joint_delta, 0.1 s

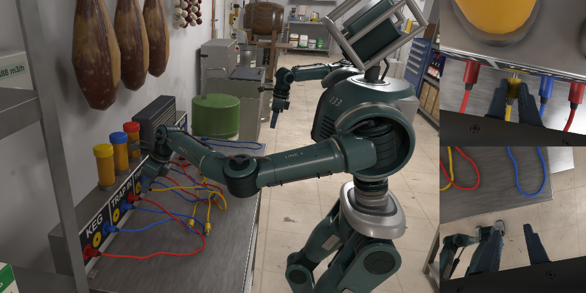R joints 75 102 -74 138 89 -82 36, 289 -376 140, 14 1 -99, 0 -100 -1, 32. L joints 73 16 -72 59 54 -74 40, 667 121 66, 40 -1 -92, -2 -100 0, 16. Torso joints 439. Base. Camera 273 1003 647, 16 -90 -42, -98 -19 3

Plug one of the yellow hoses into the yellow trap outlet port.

R500499500499500500500500 L500498500496497505500484 B500500500
